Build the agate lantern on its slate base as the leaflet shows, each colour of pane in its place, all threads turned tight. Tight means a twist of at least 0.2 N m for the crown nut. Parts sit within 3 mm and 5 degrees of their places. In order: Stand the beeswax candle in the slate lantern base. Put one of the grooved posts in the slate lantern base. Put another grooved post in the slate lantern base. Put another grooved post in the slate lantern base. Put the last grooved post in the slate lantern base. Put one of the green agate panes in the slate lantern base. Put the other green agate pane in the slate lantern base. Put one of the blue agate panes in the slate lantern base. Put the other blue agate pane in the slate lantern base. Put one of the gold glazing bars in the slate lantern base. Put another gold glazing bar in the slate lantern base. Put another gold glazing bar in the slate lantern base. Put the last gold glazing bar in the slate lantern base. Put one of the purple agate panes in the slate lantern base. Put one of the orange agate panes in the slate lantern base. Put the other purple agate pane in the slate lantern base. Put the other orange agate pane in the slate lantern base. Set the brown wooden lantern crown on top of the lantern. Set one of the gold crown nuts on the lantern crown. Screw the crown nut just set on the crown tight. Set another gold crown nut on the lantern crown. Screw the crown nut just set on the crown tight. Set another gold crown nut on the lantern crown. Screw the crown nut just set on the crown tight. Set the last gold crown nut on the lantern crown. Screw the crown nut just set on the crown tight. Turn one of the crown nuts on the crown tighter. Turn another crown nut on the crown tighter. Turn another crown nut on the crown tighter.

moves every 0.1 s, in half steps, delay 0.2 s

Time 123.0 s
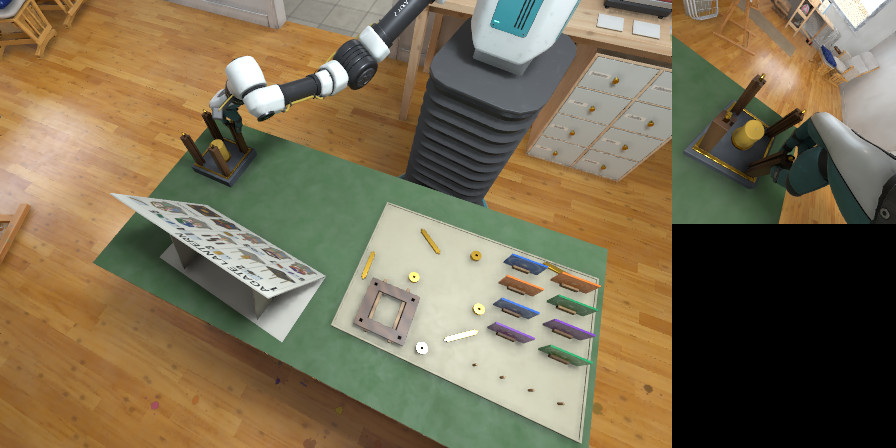C562 R419672421502600505411499546006t516531624i516559625m506545563r490543556l478542551e507646448

R506500502
R504500501
R504498501
hold
hold
Rt500512497i502488496
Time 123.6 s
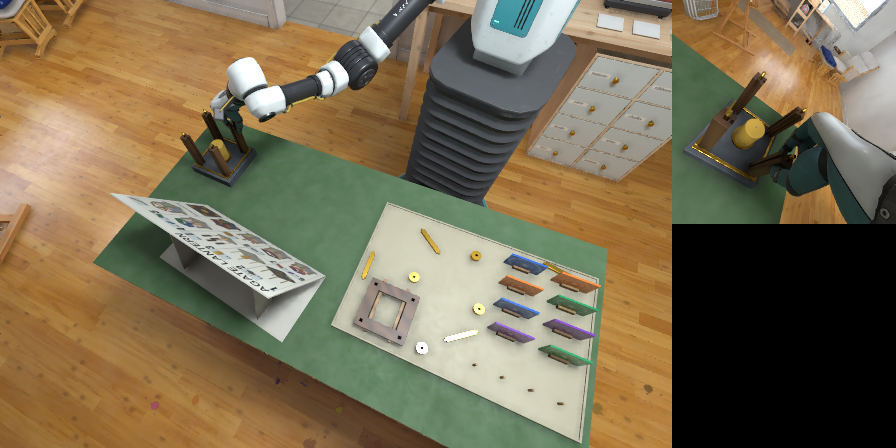C562 R420673421502600505411499546007t516530624i516560626m506545563r490543556l478542551e507647448

Rt500504499i501496499
Rt500499500i500501500
Rt500497500i500503500
Rt500495500i499505500
Rt499491500i499510499m500499505r500500503l501498502
Rt499495500m500499504r500499504l500499503
Ri500505500m500499508r500498507l501498506
R502490501m500500505r500499504
R502462501t500501500r500500504l500500503
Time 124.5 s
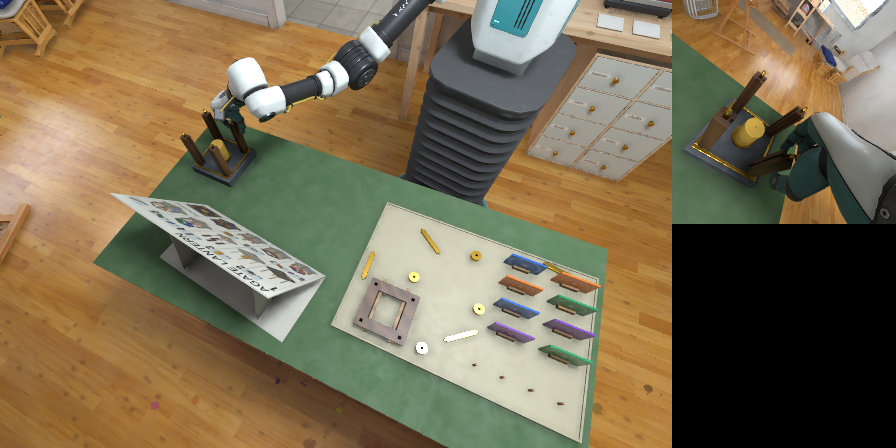C562 R420673421502600505411499546020t515522624i515571625m506544567r490542559l478540554e507647449

R502428501m500500503r500500502l500500502
R504394499r500500502l500500502
R504380499m500500502r500500502
R504392501m500500502r500500502
R504422501r500499501
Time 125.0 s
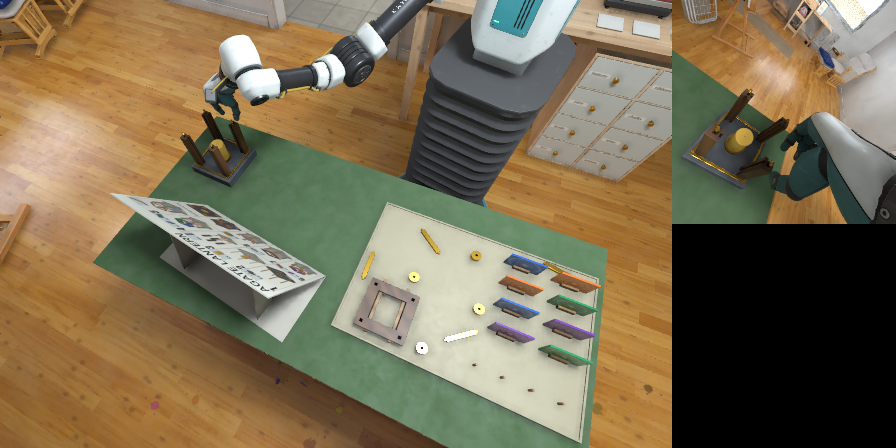C562 R420657421501600505411499546019t515523624i515571625m506543572r490541564l478539559e505643447

R502458501r500499501
R502484501
hold
hold
hold
hold
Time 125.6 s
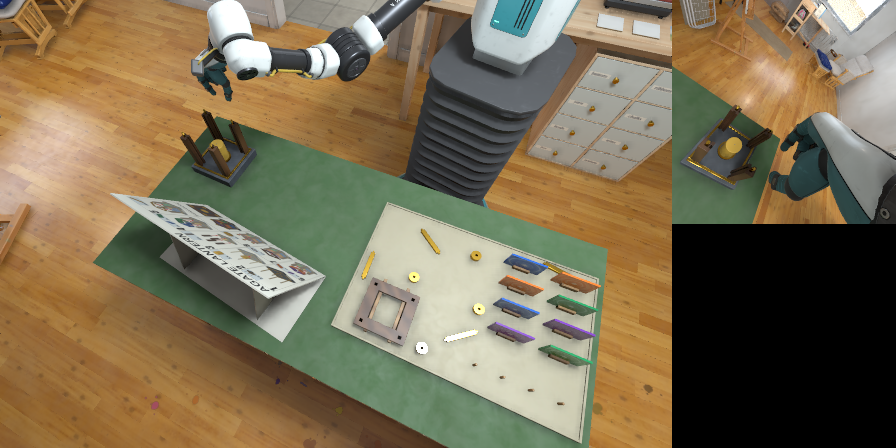C562 R420644421502600505411499546019t515523624i515571625m506543574r490540566l478539559e501635443

Rt500499500i500501500m500500501
Rt500492502i501510502m499501512
Rt500479502i502521502m498515535
Rt500471500i505526500m499537547
Rt500473497i506521498m499558538
Ri506515497m502545518
Rt500492498i504508498m502527502
Rm501512499
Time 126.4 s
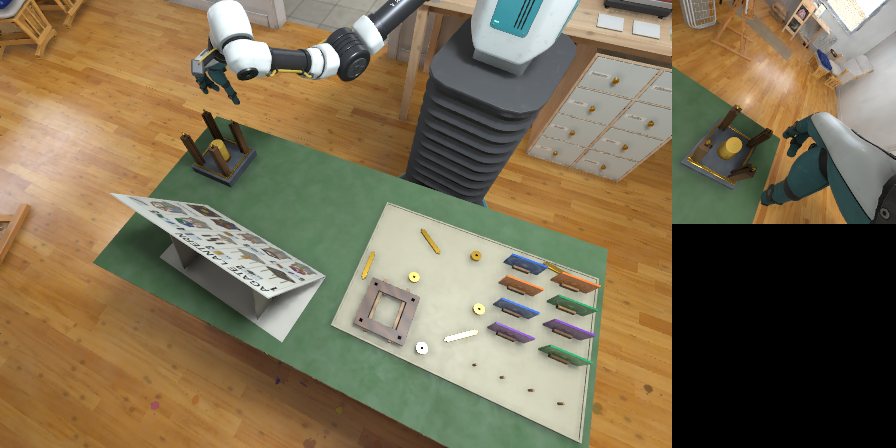C562 R420644421502600505411499546076t515496625i520598627m505576623r490540566l478539559e501635443

hold
Rm500504500
B500500502
B500500506
B500500513
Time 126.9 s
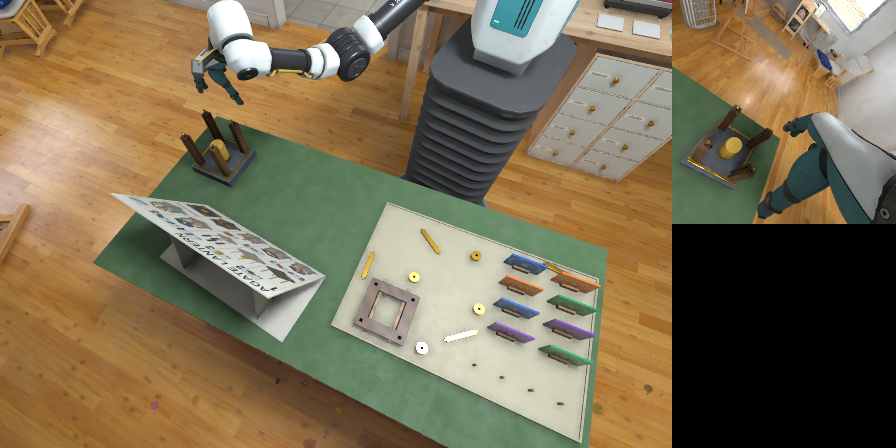C562 R420644421502600505411499546096t515488623i524606624m506606625r490540566l478539559e501635443

B500500520
B500500527
B500500534
B500500540
B500501546
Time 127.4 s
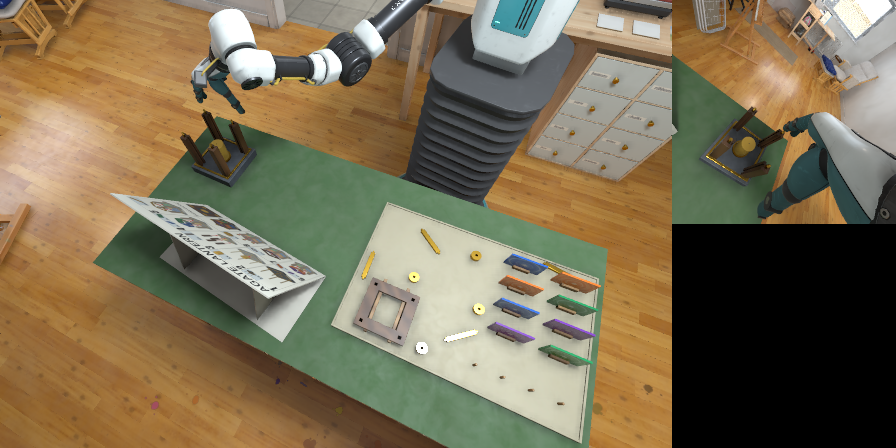C562 R422644410501600505409499541096t515488623i524606624m506606625r490540566l478539559e502635437

B500501552
B500500557
B500500563
B500500568
B500500571
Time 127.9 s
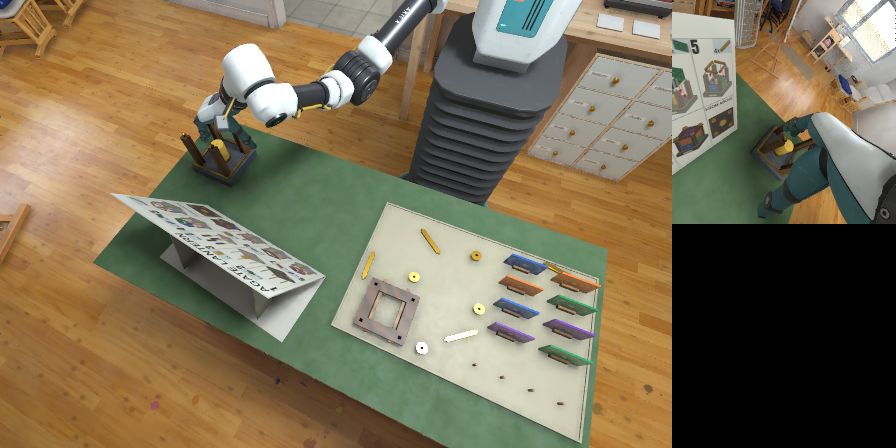C562 R433644378500600505403499524096t515488623i524606624m506606625r490540566l478539559e507635418

B500501574
B500501578
B500500579
B500500582
B500501584
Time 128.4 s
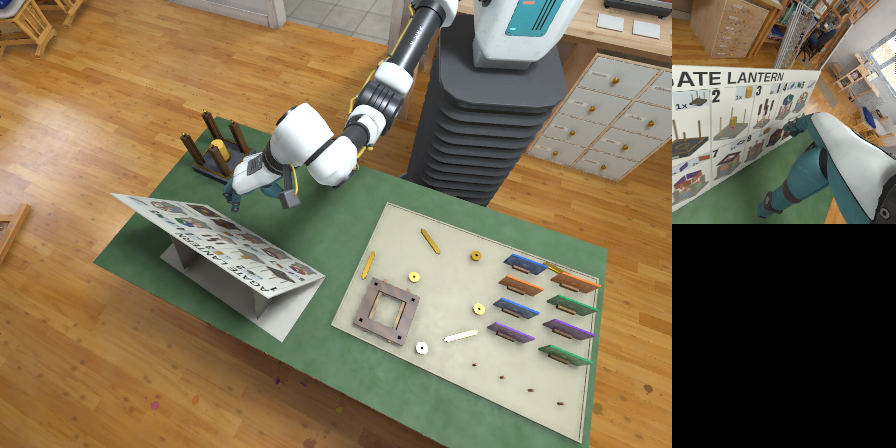C562 R460644333499600505400499496096t515488623i524606624m506606625r490540566l478539559e520635393

B500501585
B500500585
R503494503 B500500585
B500501584
B500501580
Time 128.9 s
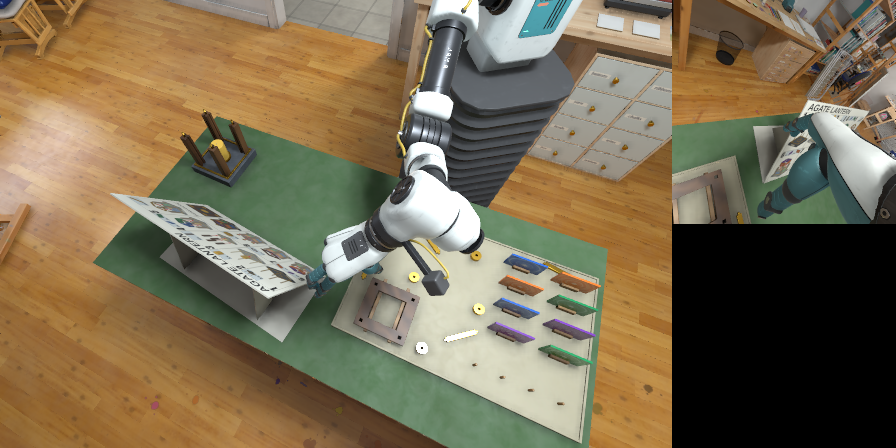C562 R504644294497600505406499466096t515488623i524606624m506606625r490540566l478539559e543635369

B500500580
B500500576
B500501573
B500501571
B500500565
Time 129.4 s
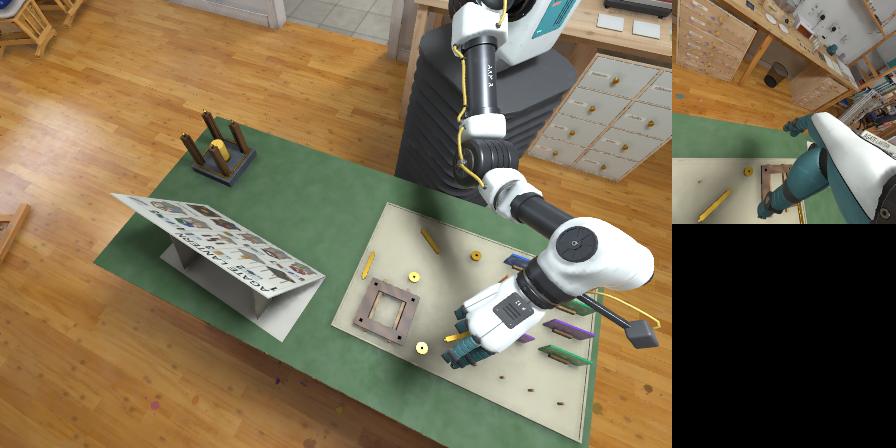C562 R557644270496600504421499439096t515488623i524606624m506606625r490540566l478539559e572635354

B500500561
B500500555
B500501551
B500501544
B500500538
